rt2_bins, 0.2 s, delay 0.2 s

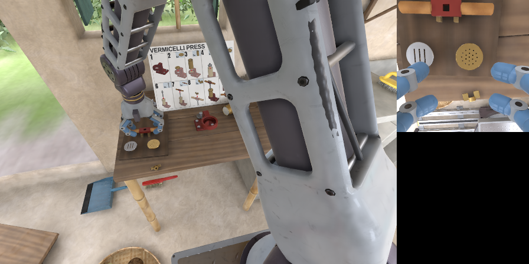R 778 263 128, 12 0 -99, -5 -100 -1, 62, tips 18 -42 145, 18 36 137, -18 36 137, -18 -36 137. Camera 309 173 568, 68 -15 -72, -21 -98 0

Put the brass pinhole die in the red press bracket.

0 130 126 116 129 134 124 152 128 129 127 128 128 128 128 128 128 128 128 128
